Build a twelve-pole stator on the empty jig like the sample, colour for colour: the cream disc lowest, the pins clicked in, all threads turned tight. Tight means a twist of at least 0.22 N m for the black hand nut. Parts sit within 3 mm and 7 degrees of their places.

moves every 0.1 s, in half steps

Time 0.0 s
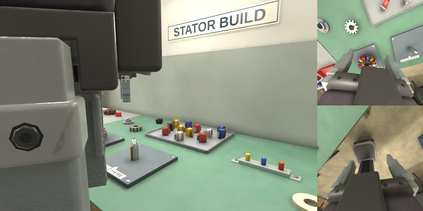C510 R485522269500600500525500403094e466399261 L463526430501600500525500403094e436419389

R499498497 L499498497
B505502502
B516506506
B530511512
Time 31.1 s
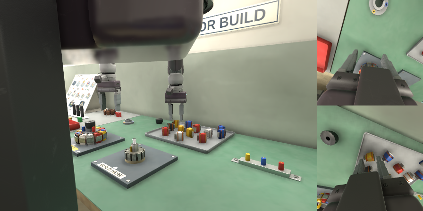C510 R514553461500600500598500478038e509455405 L440540458500600500591500460071e426436408

R496508496
R498506498
hold
hold
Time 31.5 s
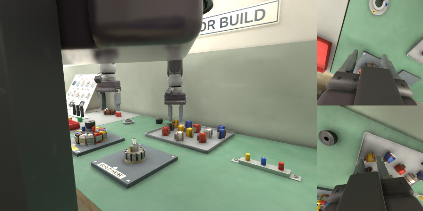C510 R514555461500600500598500478038e508457405 L440540458500600500591500460071e426436408

hold
R500498496500500500477
R500494496
R498470492
R494444482500502500500
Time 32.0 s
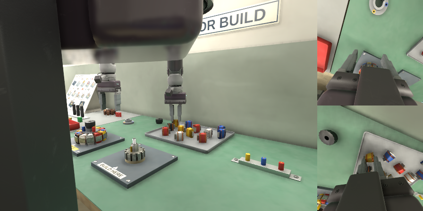C510 R514553461500600500598500478023e508454405 L440540458500600500591500460071e426436408

R486434460500506500500
R479440434500510500500e490400482
R471456406500512500500
R465474382498512502500
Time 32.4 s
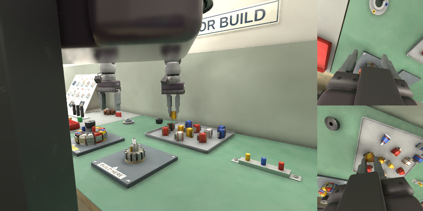C510 R510541448501600501596500472023e506432402 L440540458500600500591500460071e426436408

R461486368498512502500
R460492366498512500500
R460496364498510500500
R460498366
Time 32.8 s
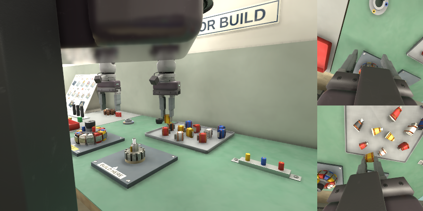C510 R502540421500600501593500464023e501418394 L440540458500600500591500460071e426436408

R459496368498496502500
R461496372498490500500
R463498376498488500500
R465498380498490500500
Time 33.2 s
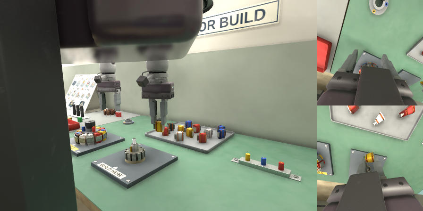C510 R494540394500600501595500469023e494414388 L440540458500600500591500460071e426436408

R467502390498492500500
R473506406498490502500
R481510434498490502500
R488510460500492502500
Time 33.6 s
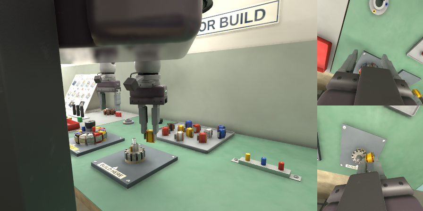C510 R488541376500600500597500475023e485416384 L439540458500600500591500460071e426436408

R496508480500496500500
R500502492
hold
hold
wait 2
